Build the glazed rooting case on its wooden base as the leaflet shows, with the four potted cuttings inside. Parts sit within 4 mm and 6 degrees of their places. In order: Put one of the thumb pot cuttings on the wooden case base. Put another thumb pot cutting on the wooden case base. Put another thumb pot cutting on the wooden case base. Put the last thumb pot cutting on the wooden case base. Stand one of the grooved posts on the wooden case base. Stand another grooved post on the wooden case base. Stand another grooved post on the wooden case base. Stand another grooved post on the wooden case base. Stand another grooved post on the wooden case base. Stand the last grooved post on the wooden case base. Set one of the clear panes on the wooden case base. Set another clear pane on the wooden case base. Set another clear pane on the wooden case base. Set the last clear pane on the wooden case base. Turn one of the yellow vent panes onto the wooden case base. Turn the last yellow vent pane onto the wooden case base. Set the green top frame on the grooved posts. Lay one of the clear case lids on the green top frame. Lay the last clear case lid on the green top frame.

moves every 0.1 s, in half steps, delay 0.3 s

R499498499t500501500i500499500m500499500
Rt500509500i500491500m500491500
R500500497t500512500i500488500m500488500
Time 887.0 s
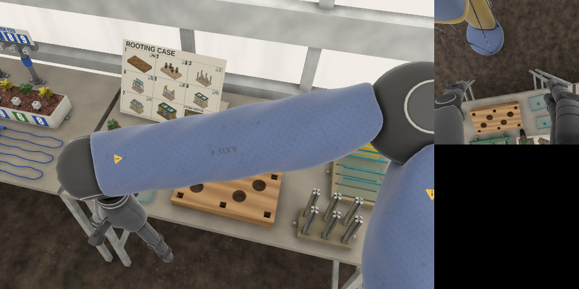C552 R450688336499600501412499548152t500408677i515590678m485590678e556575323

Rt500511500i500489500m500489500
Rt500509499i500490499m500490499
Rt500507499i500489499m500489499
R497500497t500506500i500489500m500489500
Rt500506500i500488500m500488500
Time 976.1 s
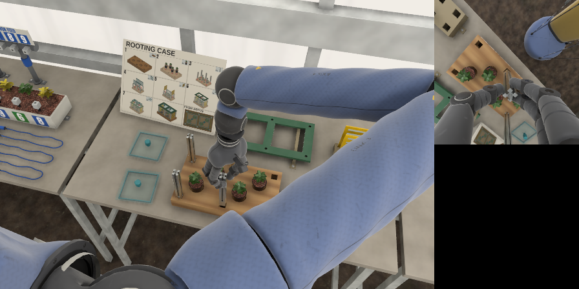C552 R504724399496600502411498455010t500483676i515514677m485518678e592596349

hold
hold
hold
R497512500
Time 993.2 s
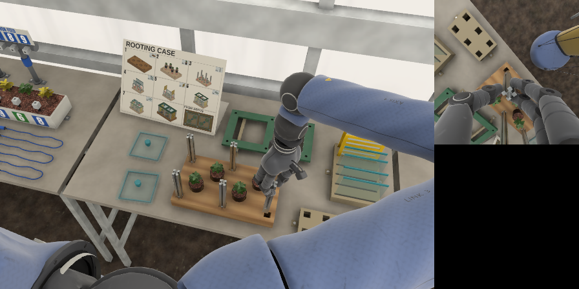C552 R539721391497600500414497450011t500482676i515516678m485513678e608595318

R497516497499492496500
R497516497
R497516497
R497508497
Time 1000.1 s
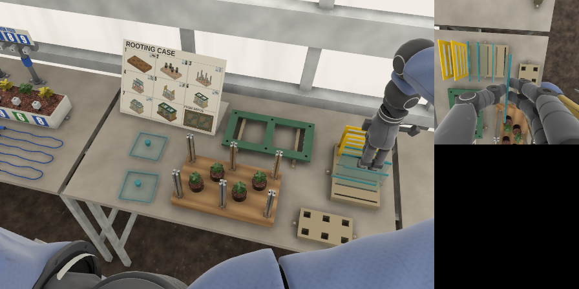C552 R601704404501600501474501403000t500490676i515511678m485510678e612589300

R392466500e486470535
R391472499497500503500e486480538
R393476497e480464543
R392476500497500503500e479458545
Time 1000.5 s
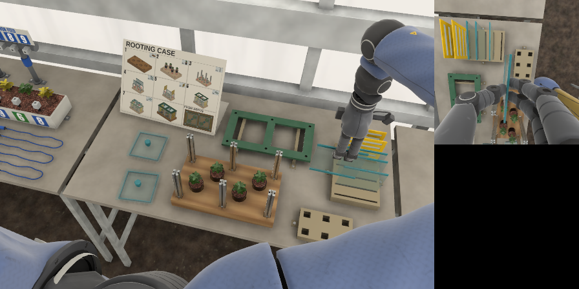C552 R579696404501600500474500403000t500490676i515511678m485510678e610582306

R391476499e478470549
R391476499e479482548
R391476499e475486555
R392478500497500503500e473482556
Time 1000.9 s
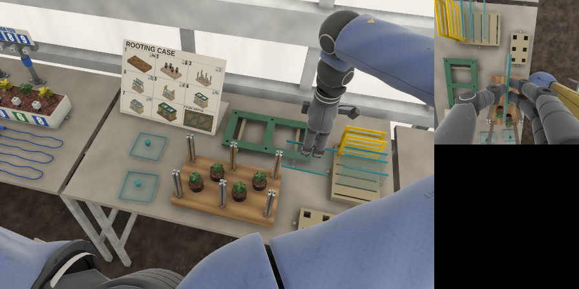C552 R557691404500600499474499403000t500490676i515511678m485510678e605574316

R392480500e467480561
R391480501e457458563
R390482500499500501500e453454564
R391482499e453470564
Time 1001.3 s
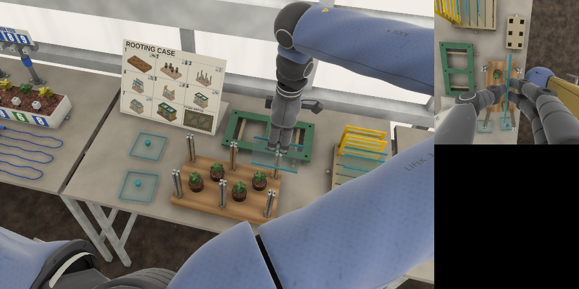C552 R534687404500600497474497403000t500490676i515511678m485510678e598569329

R391486499497500503500e456486564
R392490500e454494565
R394498499e450496567
R402506499499500501500t500522488i500482491m500481491
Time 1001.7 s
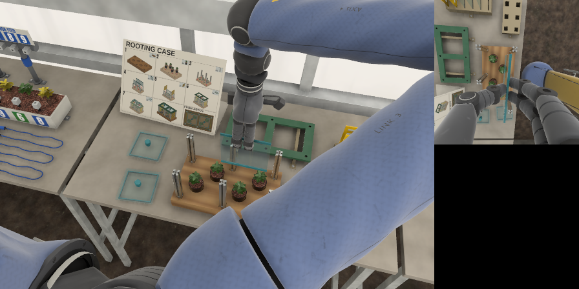C552 R511683404500600496474497403000t500490676i515511678m485510678e587560344

R419516499
R443526499
R470528498
R490522496
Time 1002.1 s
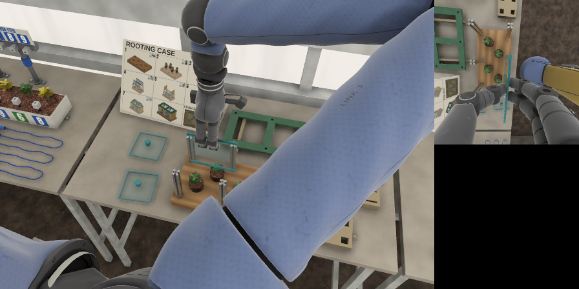C552 R490684404499600495474495403000t500490676i515510678m485510678e575560359

R497510497
hold
hold
hold
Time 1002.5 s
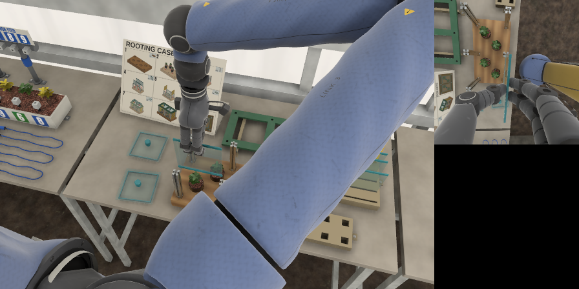C552 R484690404499600495474495404000t500490676i515510678m485510678e573563362

R496498498
hold
R497500497
hold
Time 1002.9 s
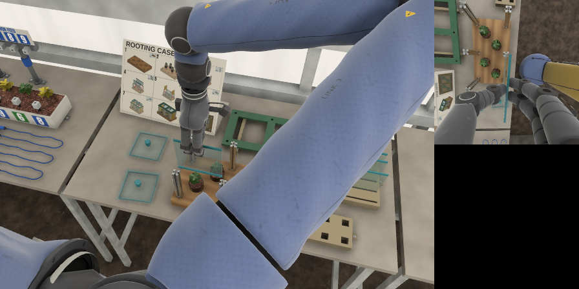C552 R484690404499600495474495403000t500490676i515510678m485510678e573563363

hold
hold
R494508497500498500500
R493518496499496501500
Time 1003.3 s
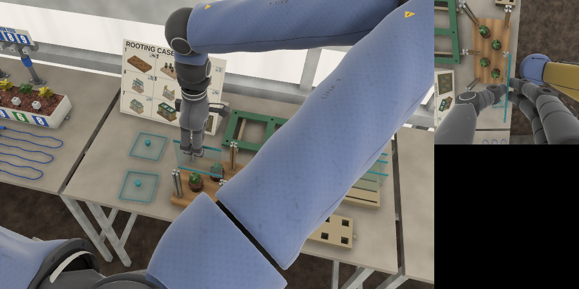C552 R484691403499600495474495403000t500490676i515510678m485510678e573564363

R494524497e503518506
R496524498e504516504
R496520498e501514504
R497514497
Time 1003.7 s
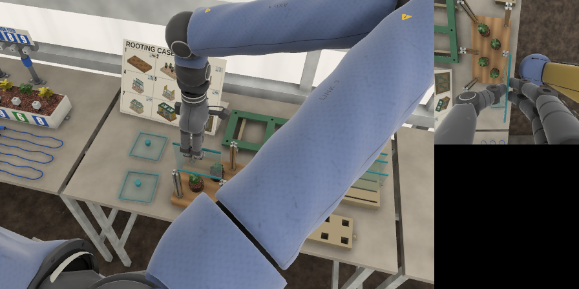C552 R484694403498600494476494403000t500490676i515510678m485510678e573566364

hold
hold
hold
hold
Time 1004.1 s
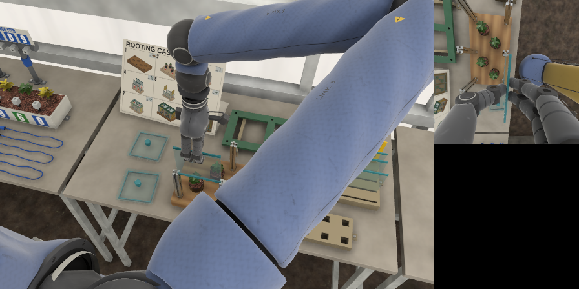C552 R484698403498600494476494403000t500490676i515510678m485510678e573568365

R496518498500498500500
R496540498
R497564500
R497580500e501556518
R497588497e499562520
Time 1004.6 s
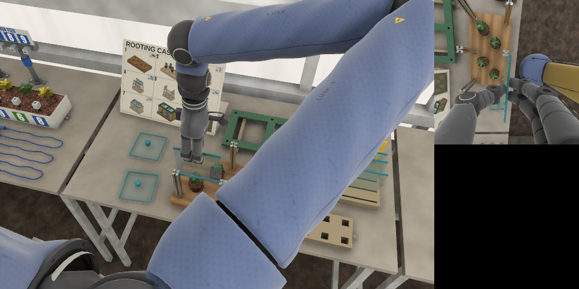C552 R483701403498600494477494403000t500490676i515510678m485510678e572571366

R497584497e500560517
R497572497e503554511
R497556497e498544510
R496536498
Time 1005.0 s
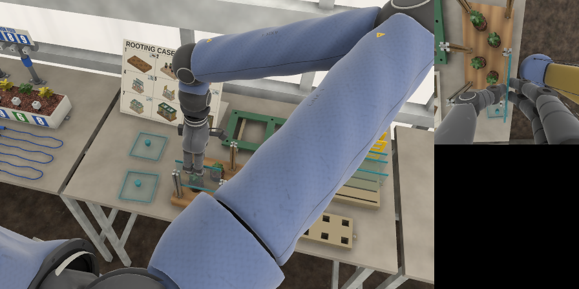C552 R483719403498600493477493403000t500490676i515510678m485510678e571583371

R497524497t500517492i500486494m500485494
R499510499t500506498i500495498m500495498
R499502499t500499500i500501500m500501500
Rt500498500i500502500m500502500
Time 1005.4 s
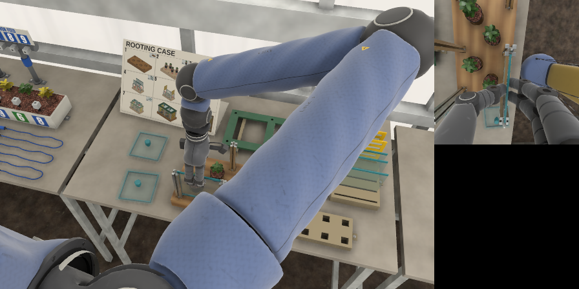C552 R483730403498600494477493403000t500490676i515510678m485510678e570590374

Rt500497500i500503500m500503500
Rt500496500i500504500m500504500
Rt500494500i500505500m500506500
Ri500503500m500504500
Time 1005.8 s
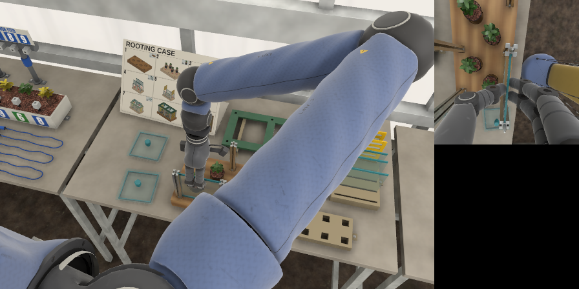C552 R483731403498600494477494403002t500487677i515513678m485512679e570591373

Ri500502500
hold
R499496499
hold
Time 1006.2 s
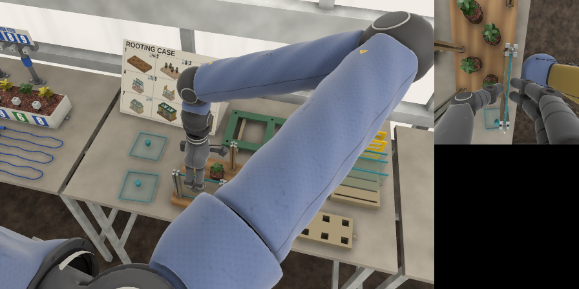C552 R483731403498600494477494403013t500482677i515517678m485517679e570591373

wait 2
R497476500
R499450499
R504420499e513448476
R514404500e519432465
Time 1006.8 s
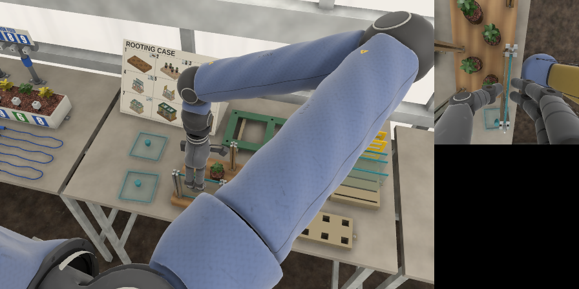C552 R484731403498600494477494403014t500481677i515517678m485517679e571590373

R542408504
R572428503500500500500
R593450505
R605468506501502499500e556484422
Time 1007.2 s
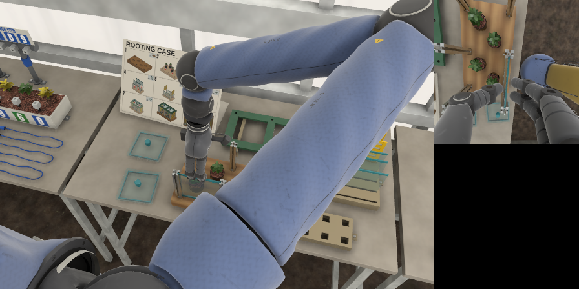C552 R487714404498600495477494403014t500481677i515517678m485517679e575577365

R607484506e553494425
R604490508e549502429
R606498507501500499500e543506432
R606502507503500497500
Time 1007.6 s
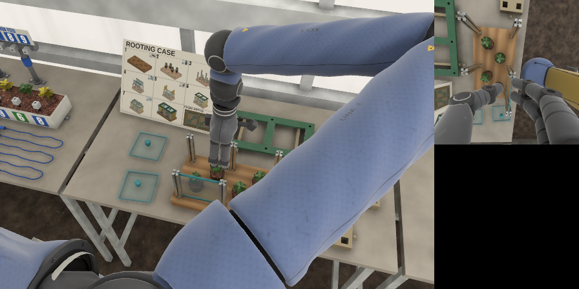C552 R508704405498600495476495403014t500481677i515517678m485517679e588572348

R606506507
R607508506
R607512506503500497500e527514450
R606514504e524512453
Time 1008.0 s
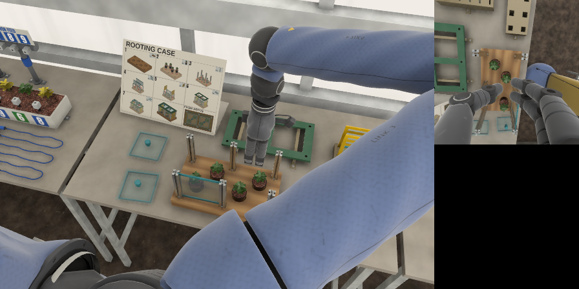C552 R531705407498600496476496403014t500481677i515517678m485517679e597574334

R603514507e525532457
R606514507503502497500e528550454
R607516506e522536460
R606514507
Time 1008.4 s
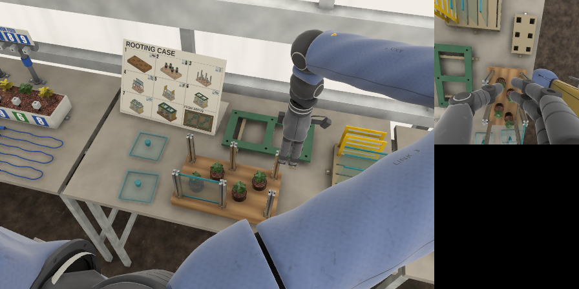C552 R555708409498600497476497403014t500481677i515517678m485517679e603578323

R603514507503500497500
R603516507
R605520506
R603522507503500497500e507536493
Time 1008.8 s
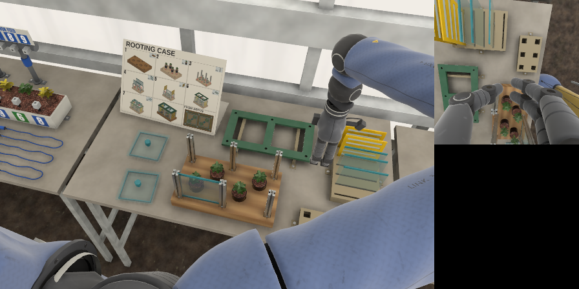C552 R579712411498600498475498403014t500481677i515517678m485517679e607584316

R600528507e507540493
R593534505503500497500e503536506
R573536505e500528511
R549536503e497522517
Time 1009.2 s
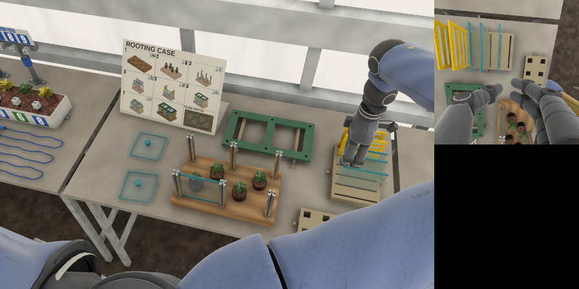C552 R602717413499600499475499403014t500481677i515517678m485517679e609590313

R524532502e498528513
R506524500
R497512497
hold
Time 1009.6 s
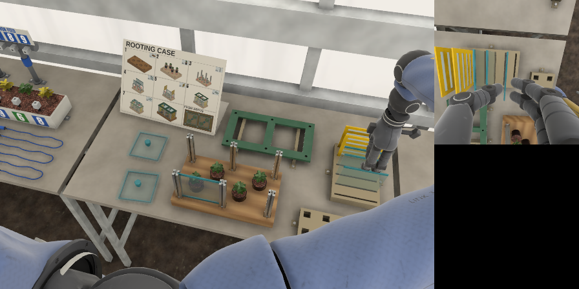C552 R617726414499600500475500403014t500481677i515517678m485517679e609595315

R496496498501500499500
hold
R497498500
R497512497500502500500
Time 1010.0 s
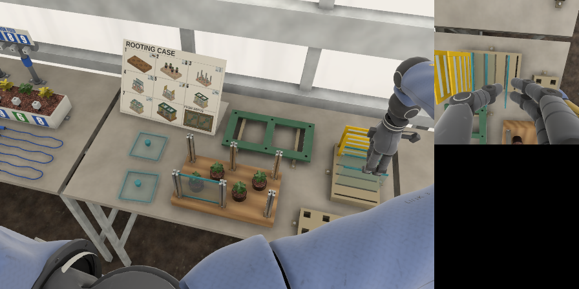C552 R618729414500600500475500403014t500481677i515517678m485517679e609596315

R497528497
R497538497
R496538498t500504500i500496500m500495499
R494530497t500505500i500495500m500494499
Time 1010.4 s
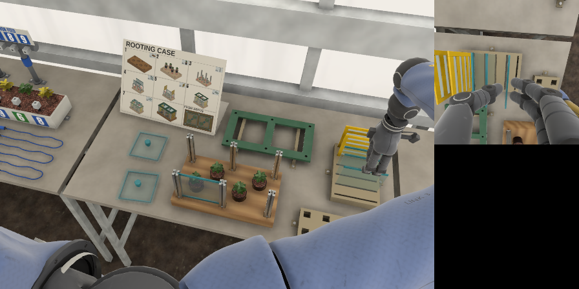C552 R618731414500600500475500403014t500481677i515517678m485517679e609598316

R496516498501500499500t500505500i500495500m500494500
R497506497t500505500i500495500m500495500
Rt500505500i500495500m500495500
Rt500501500i500495500m500499500
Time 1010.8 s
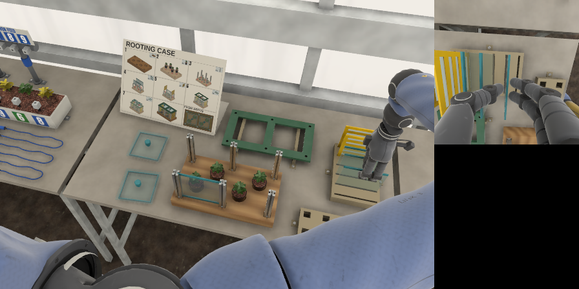C552 R617739414500600500475500403006t500485677i515514678m485513678e608601318

Rt500505498i500497498m500496498
R499492499t500513493i500491495m500489495
R499476499t500522488i500485492m500483492
R497450500t500523488i500483492m500482492
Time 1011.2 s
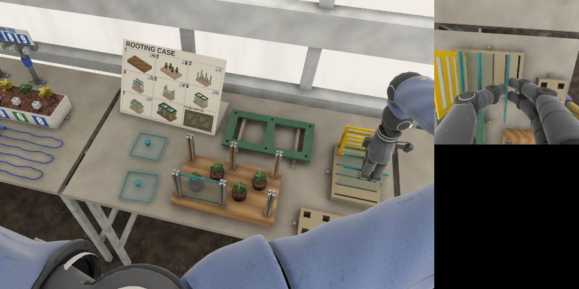C552 R617739414500600501475501403001t500487677i515510679m485511679e608602317

R496422498
R493400498m500482492e500462492
R484392501e499456493
R473392506
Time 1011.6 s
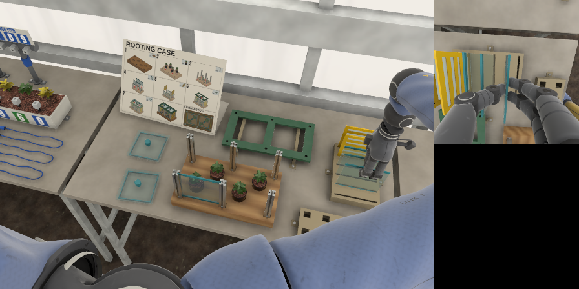C552 R618733414500600501475501403000t500489676i515510677m485509678e609598314

R457400510
R443406513
R427418514496500501500
R416428516e485466531
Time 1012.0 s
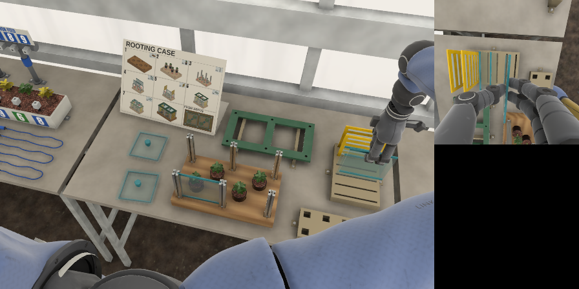C552 R614711415501600502475502403000t500489676i515510677m485509678e609589311

R405440519
R400450520e479462542
R400460520496500501500e475454546
R396466521e473466553
